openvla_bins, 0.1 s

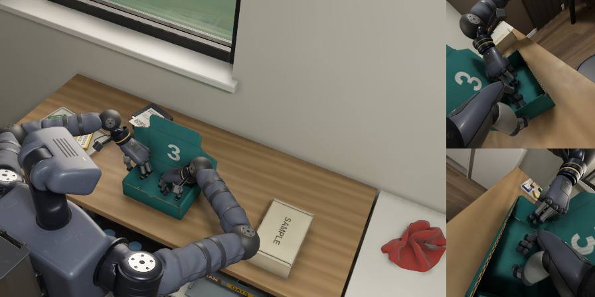R -178 161 1766, -8 71 70, -81 -45 37, 27, tips 15 28 123, 23 70 124, 6 71 124, -10 41 64, -21 39 58. L -301 90 1782, -9 71 70, -91 -35 24, 20, tips 15 -30 123, 23 -64 124, 6 -65 124, -10 -43 57, -22 -41 52. Base. Camera 2160, 8 -71 -70

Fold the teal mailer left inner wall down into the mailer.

128 128 128 128 128 128 93 128 128 128 128 128 128 128 128 128 128 128 128 128 128 128 128 128 128 128 128 128 12 128 130 129 128 127 129 128 126 129 128 128 128 128 128 128 128 128 128
